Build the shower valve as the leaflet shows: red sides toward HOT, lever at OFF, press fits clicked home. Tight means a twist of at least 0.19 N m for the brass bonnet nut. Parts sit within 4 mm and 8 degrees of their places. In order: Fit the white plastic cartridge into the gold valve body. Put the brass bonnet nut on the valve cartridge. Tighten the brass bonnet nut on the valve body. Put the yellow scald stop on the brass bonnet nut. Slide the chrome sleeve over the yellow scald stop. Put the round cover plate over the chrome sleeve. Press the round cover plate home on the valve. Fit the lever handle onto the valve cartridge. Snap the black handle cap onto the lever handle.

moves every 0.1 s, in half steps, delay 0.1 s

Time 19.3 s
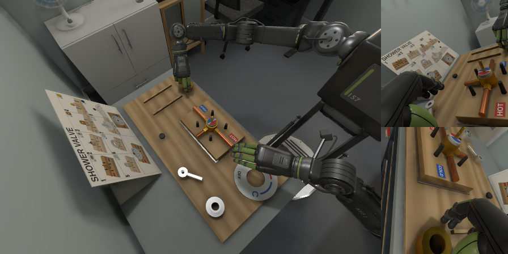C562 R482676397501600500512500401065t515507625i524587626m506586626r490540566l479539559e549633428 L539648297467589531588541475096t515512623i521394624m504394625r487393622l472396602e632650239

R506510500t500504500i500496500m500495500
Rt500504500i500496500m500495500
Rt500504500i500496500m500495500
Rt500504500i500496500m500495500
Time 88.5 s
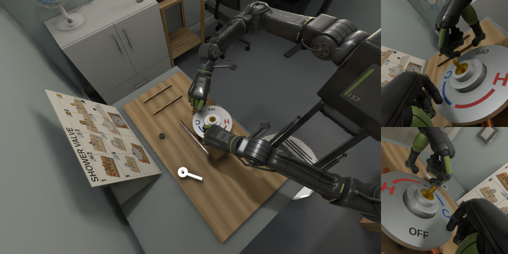C562 R500665354492596474470473409021t517522607i517572607m506544574r490540566l478539560e561623443 L509663318478596517575528440020t517478606i517428607m506457574r490460566l478461559e603622258

R487494496499476502500 L524496497500474500500
R485494489499468502500e470566455 L531496502502466501500e510476476
R487498483498462499500e465586434 L533498509502462501500e507496485
R485498481500460500500e457578419 L532498510500460500500e503510497
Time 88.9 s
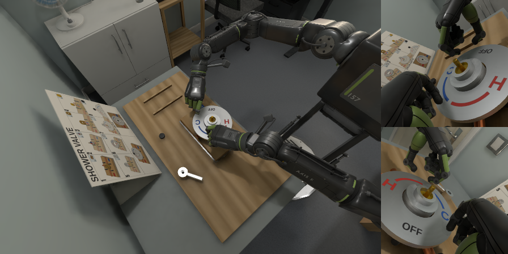C562 R497665351498596472492472404021t517522607i517572607m506544574r490540566l478539560e555635434 L514663318475596512587528459020t517478606i517428607m506457574r490460566l478461559e606618253

R484498478500456500500e452554409 L532498512500458500500
R483500469500446500500e438528392 L538498520500446500500
R483498463502438501500 L542500526500436500500
R490498465501444503500 L534500526501444503500
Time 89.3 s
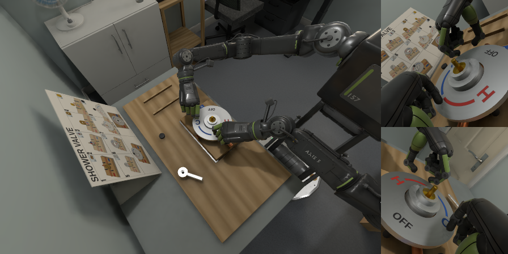C562 R493665345509596473529472409021t517521607i517572607m506544574r490540566l478539560e543641411 L521664322472596502596528495020t517478606i517428607m506457574r490460566l478461559e604622257

R500496473499462502500 L518500523501460503500
R510500482500480500500 L503502516500478500500
R516500490 L494502513
R517500493 L489502507
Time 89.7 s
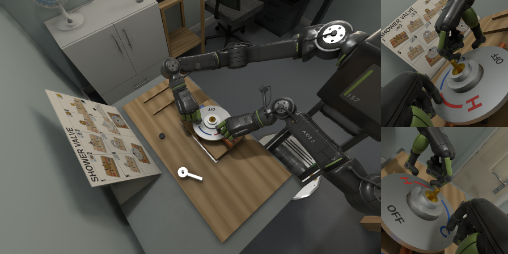C562 R494666340513596475546472416021t517521607i517572607m506544574r490540566l478539560e539640402 L522664325472596497595529514020t517478606i517428607m506457574r490460566l478461559e601624264

R516498495 L489500507498502499500
R515498499500510500500 L489498501500510500500t501500500
R513500504500520500500 L487498494500520500500
R517502514501538498500 L480498485500538500500t504499500e510486468
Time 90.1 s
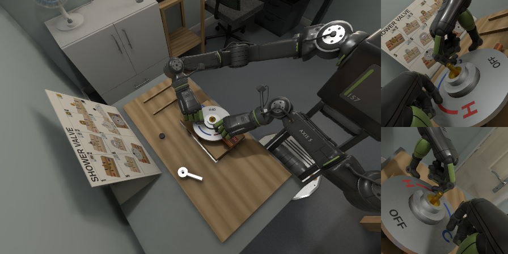C562 R496665341511596475540472413023t513520607i517572607m506544574r490540566l478539560e541642407 L520665325472596498596528506023t514480607i517428607m506457574r490460566l478461559e601624264

R520502523501556498500t505502499e555522589 L472498483500554500500t505498499e515482461
R523500526500562500500 L470498482502560501500e513482466
R526496523498562499500t504502498 L473498487502560501500t504497499e506476481
R528496517498554499500t504503499 L473494491502554501500e498480499
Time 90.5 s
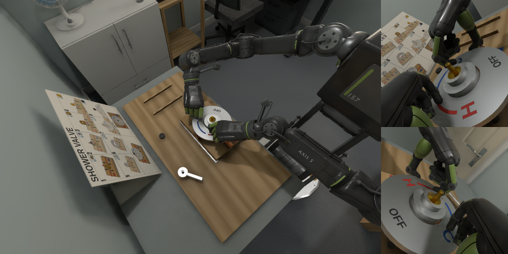C562 R499666347499596473495473404023t516520606i517572607m506544574r490540566l478539560e553643427 L513665322475596510589527462022t517480606i517428607m506457574r490460566l478461559e604619256

R525496512498546499500e549484562 L475492494501546503500e492492512
R525496508498542499500e543502541 L477494499501540503500
R523496505498536499500e538512527 L480494502502536501500t502497499
R520496504498530499500t502503499e531508521 L486494504502530501500e486522536
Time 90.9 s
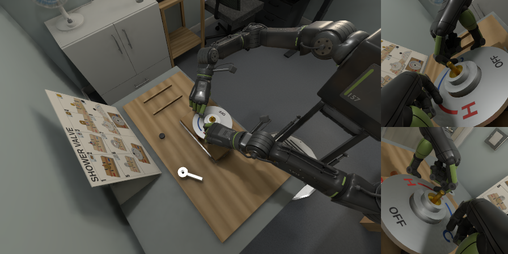C562 R503666350493596473471472408022t517520606i517572607m506544574r490540566l478539560e563642437 L509665320479596516576527441022t517480607i517428607m506457574r490460566l478461559e602621260

R516496503500522500500 L492494504504522501500t502496499e491512529
R509494505t502503499 L500496500
R503494509 L505494491
R500492515 L507492483
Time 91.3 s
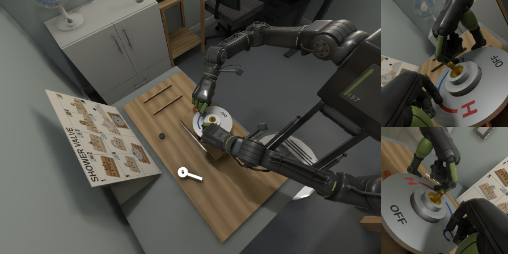C562 R504666352490596474462472412021t518522606i517572607m506544574r490540566l478539560e566642439 L508665320480596520570528434020t518478606i517428607m506457574r490460566l478461559e602622262

R500492515t500502500 L507494483
Rt499500501 L505494491t499501500
Rt498498501 L503496497t498502500
Lt498502501
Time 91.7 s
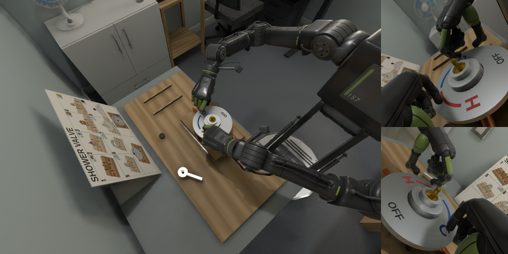C562 R503666354490596474462472412020t518523606i517572607m506544574r490540566l478539560e567642440 L508664318480596520570528434019t518477606i517428607m506457574r490460566l478461559e602622260

hold
hold
Lt500501500
R503498499
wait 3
R503490499 L505482497
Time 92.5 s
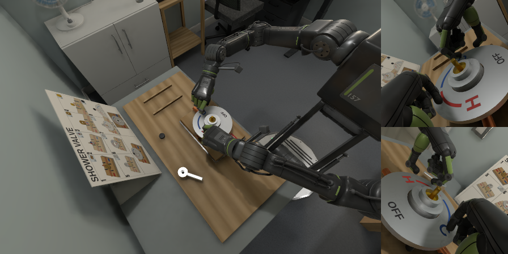C562 R503666354490596474462472412021t517521606i517572607m506544574r490540566l478539560e567642440 L508664318480596520570528434021t517479606i517428607m506457574r490460566l478461559e602622260

R503480499 L510462495500498500500
R504472499 L530434480504488499500
R504470499 L555420465511480499500
R504478499 L578436445516470501500
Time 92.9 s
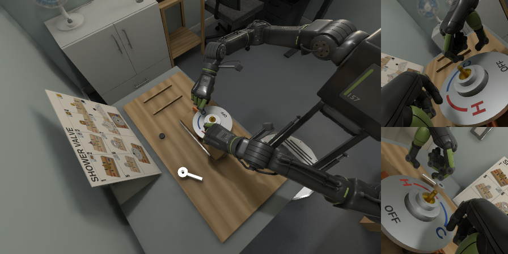C562 R503662354490596474462472412021t517521606i517572607m506544574r490540566l478539560e565640440 L512654315479596521574529439021t517479606i517428607m506457574r490460566l478461559e607615250

L596464436521464500500e586454391
R503496499 L602486436523464501500
L598496443522468503500
L574500459516476501500
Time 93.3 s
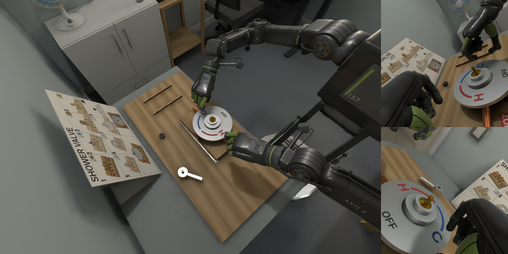C562 R503660354490596474462472412021t517521606i517572607m506544574r490540566l478539560e565640440 L531647302470591528585539464021t517479606i517428607m506457574r490460566l478461559e627610228

L547500473510484501500
L520500490
L507500498
hold
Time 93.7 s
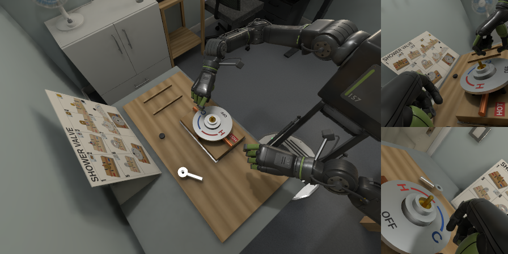C562 R503660354490596474462473412021t517521606i517572607m506544574r490540566l478539560e565640440 L540647297466589530587542475021t517479606i517428607m506457574r490460566l478461559e633615224

hold
hold
hold
L503500499
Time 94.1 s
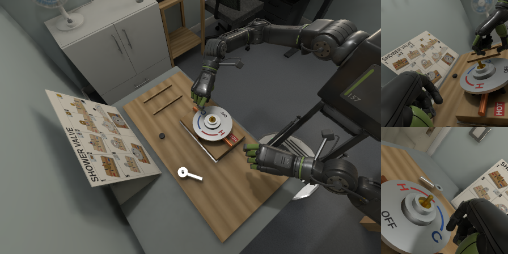C562 R503660354490596474462472412021t517521606i517572607m506544574r490540566l478539560e565640440 L540647297467589530588541475021t517479606i517428607m506457574r490460566l478461559e633614224

hold
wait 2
Rt500499501i500502503
Rt500495508i500508511m499501511
Rt501484516i501520517m499514535
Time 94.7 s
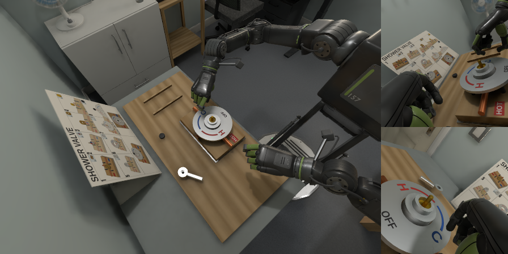C562 R503660354490596474462473412024t517520609i517575612m506543577r490540566l478539560e565640440 L539647297467589530588541475021t517479606i517428607m506457574r490460566l478461559e633615224

Rt498473516i505528514m499537547
Rt497473509i506523506m501557538
Rt498482501i505512500m501551517
Ri503504499m501525502
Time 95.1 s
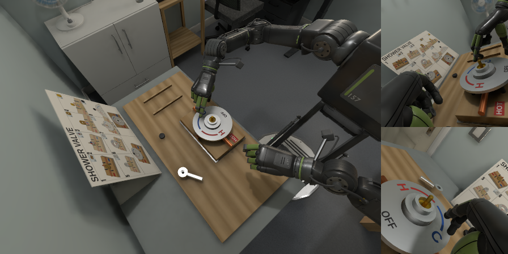C562 R503660354490596474462473412094t515491624i522604625m506595626r490540566l478539560e565640440 L539647297467589530588541475021t517479606i517428607m506457574r490460566l478461559e633615224

Rt500497499m501511499
hold
Re501492504
Rm500501500e499478510
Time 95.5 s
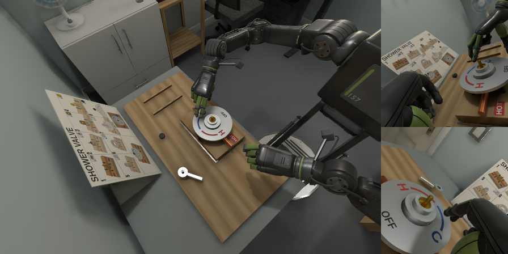C562 R503660354490596474462472412096t515488623i523606624m507606625r490540566l478539560e565639440 L539647297467589530588541475021t517479606i517428607m506457574r490460566l478461559e633615224

hold
hold
L503498499
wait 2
R502482501t500508501i500496501m500495500
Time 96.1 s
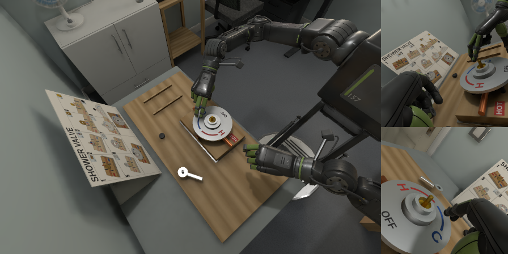C562 R503660354490596474462473412096t515488623i523606624m507606625r490540566l478539560e565637441 L539647297467589530588541475021t517479606i517428607m506457574r490460566l478461559e633615224

R503464499t500517501i500488501m500488500e489478501
R499452489t500516501i500487501m500488500e482462503
R497450476499502502500t500513500i500488500m500488500e472452495
R491466463501504503500i500489500m500488500e467464485
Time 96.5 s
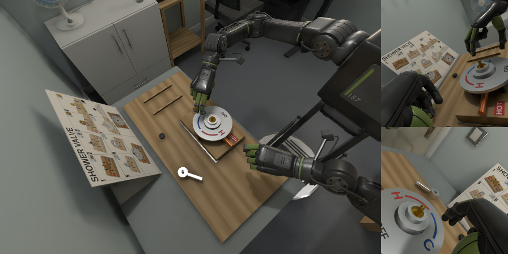C562 R502652352490596474462472412073t515505624i523592626m506593625r490540566l478539560e561630441 L539647297467589530588541475021t517479606i517428607m506457574r490460566l478461559e634615224

R486486451501504503500t500504500i501500500m500499500e464498469
R484496446501504503500t501518499i500494500m500494499r500500498l501500498e461536452
R478498430501506503500t500503500m500495500r500500499l501500500e455566425
R471498407501508503500i500496500m500495500e443568396
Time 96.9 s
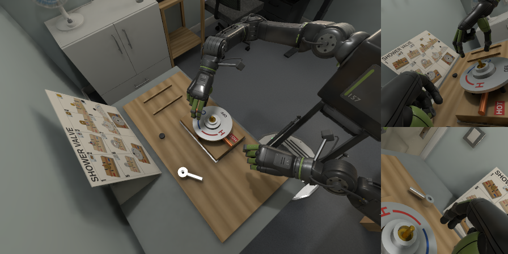C562 R498651339488596476459473413053t516517624i524585626m506585625r490540565l479539559e553636431 L539647297467589530588541475021t517479606i517428607m506457574r490460566l478461559e633615224

R466496390503510505500t500499500i500498500m500498500r500500501e443550385
R465498386504510508500t500497500m500499500e449534383
R465512386502510507500
R465534388503510505500i500499500
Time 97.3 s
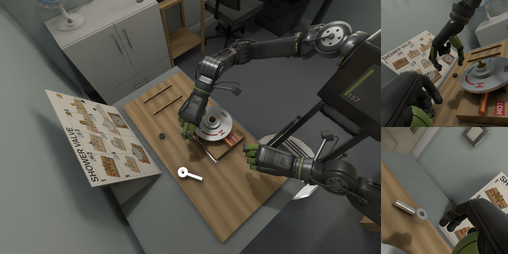C562 R490652315483596480454474415055t515513624i524583626m506583625r490540566l479539560e542644405 L539647297467589530588541475021t517479606i517428607m506457574r490460566l478461559e633614224

R465550392503510505500
R466556397502510507500
R471550413502508507500
R482532439501506504500
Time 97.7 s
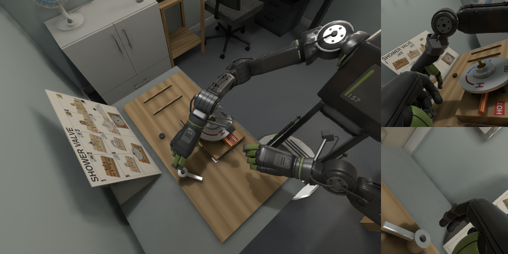C562 R483663292479596483450475417056t515511624i524582626m506582625r490540566l479539560e540648383 L539647297467589530588541475021t517479606i517428607m506457574r490460566l478461559e633615225

R491514470
R497504491
hold
hold
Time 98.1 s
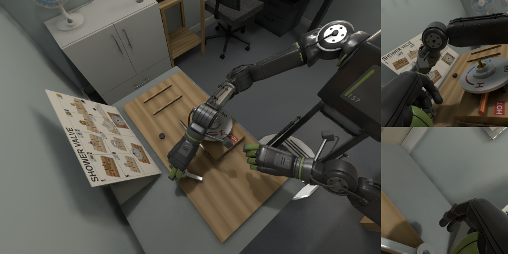C562 R482665288478596484449474418056t515511624i524582626m506582625r490540566l479539560e540648379 L539647297467589530588541475021t517479606i517428607m506457574r490460566l478461559e633615224

hold
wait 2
R503498503
hold
hold
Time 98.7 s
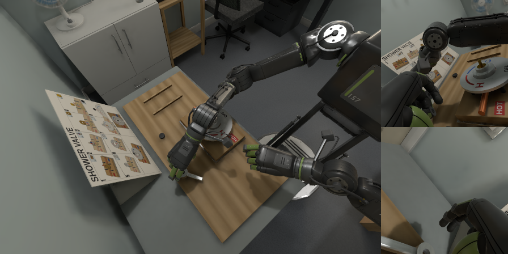C562 R482665288478596483449474418056t515511624i524582626m506582625r490540566l479539560e540648379 L539647297467589530588541475021t517479606i517428607m506457574r490460566l478461559e633615224

hold
R498500499507500490500
R497506497516500478500
R497522495522500471500
R499540496522500469500t500505500i500494500m500495500
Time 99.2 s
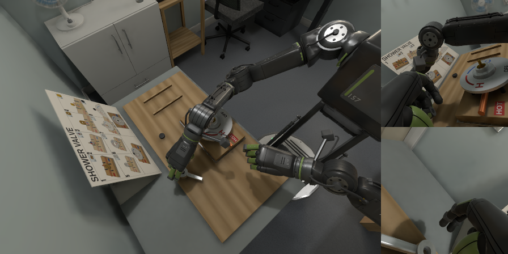C562 R481667288488599491447486417056t515511624i524582626m506582625r490540566l479539560e538644373 L539647297467589530588541475021t517479606i517428607m506457574r490460566l478461559e633615224

R501538498512500481500i500490500
R504530501t500505500i500495500m500495500
R503516503t500504500i500494500m500495500
Rt500504500i500494500m500495500
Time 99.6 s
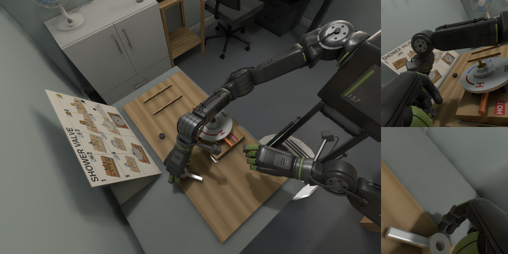C562 R481675288500600500446500416045t515516624i524575626m506577625r490540566l479539560e538643369 L539647297467589530588541475021t517479606i517428607m506457574r490460566l478461559e633615224

R502498501t500504500m500495500
Rt500504500i500494500m500495500
Rt500504500i500494499m500495500
Rt500504500i500496500m500495500
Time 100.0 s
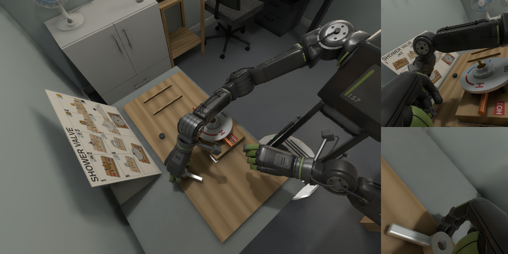C562 R481675288500600499446499416034t515520624i524568626m506570625r490540566l479539560e538643369 L539647297467589530588541475021t517479606i517428607m506457574r490460566l478461559e633615224

Rt500499500i500499499m500495500
Rt500502500i500498500m500499500
Rt501512498i499493498m500496498r500500498l500500498
Rt502524494i499489497m500492496r500500497
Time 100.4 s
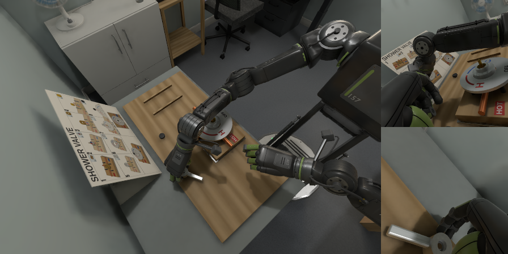C562 R481675288500600499446499416033t515519625i524567626m506568626r490540566l479539560e538643369 L539647297467589530588541475021t517479606i517428607m506457574r490460566l478461559e633615224

R502496501t501522495l501500497
R502482501t501522495i498489497m499491497r500500497l501500497
R505464504502498501500i498488497r500500497
R513436517500490500500t503523494m499490497r500500497l500500498
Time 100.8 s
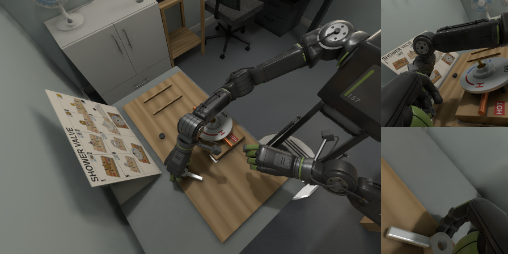C562 R481673289500600500446499416030t515522624i524566625m506567625r490540562l479539556e538642369 L539647297467589530588541475021t517479606i517428607m506457574r490460566l478461559e633615224

R525414533500480500500t503524493i498487496m500489496r500500497l500500498
R540404559500464500500t503527492i497485495m500488496l500500498
R553404578500452500500t503529491i497484495m500487495r500501497l500501498 L504498501500498500500
R558406588500446500500l500501498
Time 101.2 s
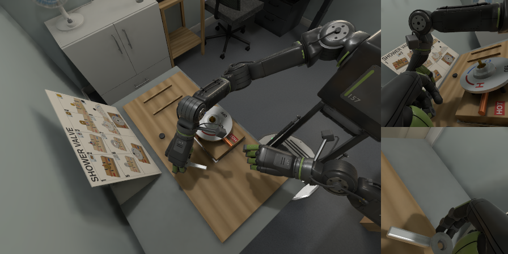C562 R487656298499600500464500407029t515522624i524566626m506567625r490540559l479539554e535637379 L539647297467589530588541475021t517479606i517428607m506457574r490460566l478461559e633615224

R561410591500442500500l500501498 L502498501
R561432591501440498500r499501499
R561456591503442499500
R560478589503442499500e506490559
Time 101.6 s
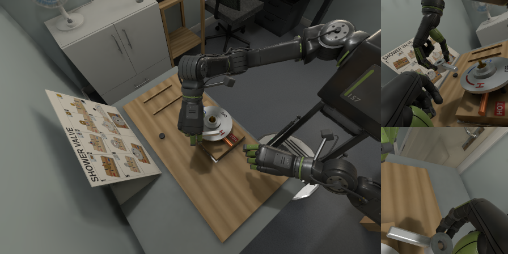C562 R499641318498600500505500400029t515523624i524566626m506567625r490541557l479541552e534633392 L539647297466589530588541476021t517479606i517428607m506457574r490460566l478461559e633615225

R555492585501446498500r500501499l500501499e511488569
R546508567501456498500e513492559
R533518546501470498500
R520524523501484498500r500502499
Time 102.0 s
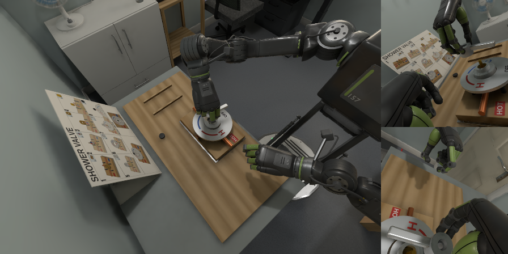C562 R509641334498600500539500408029t515523624i524566626m506567625r490542556l478541551e537632405 L539647297466589530588541476021t517479606i517428607m506457574r490460566l478461559e633615225

R508522507
R502512501
R502502501
hold
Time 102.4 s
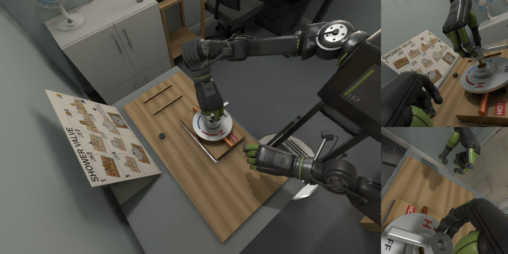C562 R510645336499600500543500410029t515523624i524566626m506567625r490543556l478542551e538634406 L539647297467589530588541476021t517479606i517428607m506457574r490460566l478461559e633615225

hold
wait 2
R503496497
hold
hold
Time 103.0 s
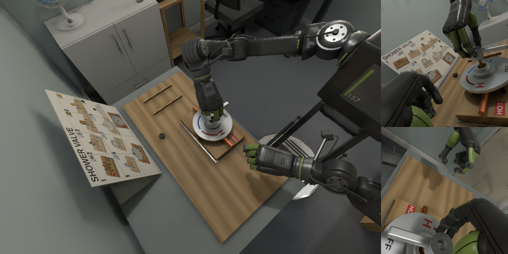C562 R510645336499600500543500410029t515523624i524566626m506567625r490543556l478542551e538634406 L539647297467589530588541476021t517479606i517428607m506457574r490460566l478461559e633615225

hold
R504498499505500491500e494488494
R504500499509500484500e489480488
R502502501508500488500
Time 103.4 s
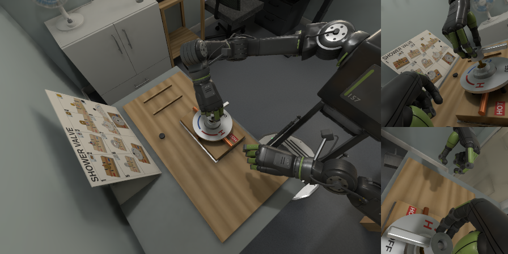C562 R511645336505600503543501410029t515523624i524566626m506567625r490543556l478542551e537632405 L539647297467589530588541476021t517479606i517428607m506457574r490460566l478461559e633615225

R502504501
R503506499
R504506499
R504506499
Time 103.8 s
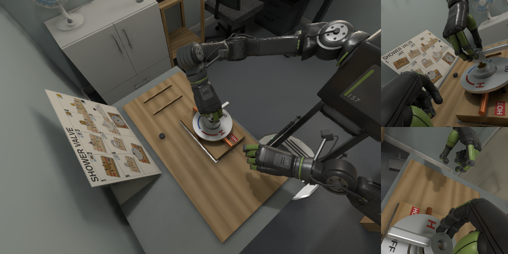C562 R511647336507600505543501410029t515523624i524566626m506567625r490543556l478542551e537632405 L539647297467589530588541476021t517479606i517428607m506457574r490460566l478461559e633615225

R502504501
hold
hold
Rm500488496
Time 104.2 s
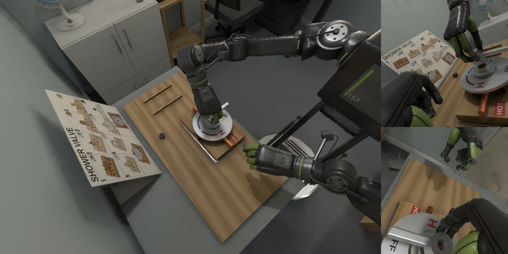C562 R510648336507600505543501410029t515523624i524566626m506567625r490543556l478542551e537632405 L539647297467589530588541476021t517479606i517428607m506457574r490460566l478461559e633615225

hold
R504498499
R504502499
R503508499
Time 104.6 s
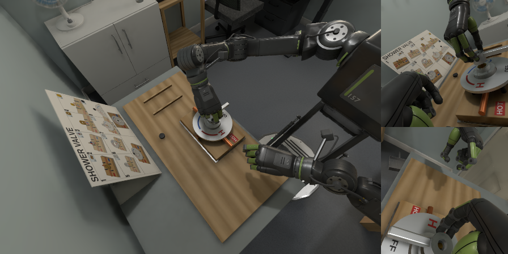C562 R511649336507600505543501410029t515523624i524566626m506567625r490543556l478542551e537633405 L539647297467589530588541476021t517479606i517428607m506457574r490460566l478461559e633615225

R503510499
R503510499t502522494i498488496m500491497
R502506501t500508499i499496499m500497499
R504502501t500499500i500501500m500501500
